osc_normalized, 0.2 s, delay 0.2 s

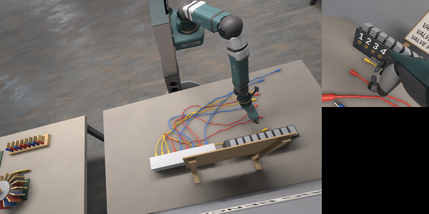R 355 -534 877, 24 4 -97, 15 -99 0, 6, tips 18 32 106, 18 62 108, 6 44 74. Base. Camera -51 -922 2004, -12 45 -89, 98 -10 -18

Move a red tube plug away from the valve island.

[0.104, 0.018, -0.097, 0.003, -0.040, -0.008, 0.89, 0.000, 0.000, 0.000, 0.000, 0.000, 0.000, 0.000, 0.000, 0.000, 0.000, 0.000, 0.000]
